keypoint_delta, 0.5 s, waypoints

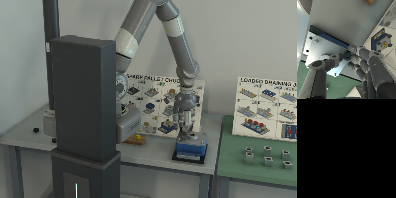R 183 728 1650, -1 100 4, -20 -4 98, 21, tips 0 -20 174, 30 14 176, 0 25 178, -30 15 176. Base. Camera 1575, 1 34 94, 100 -3 0

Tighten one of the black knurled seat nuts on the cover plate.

R493500505479499519537500469t500511497i500498500m500488497r500498500 B500500500
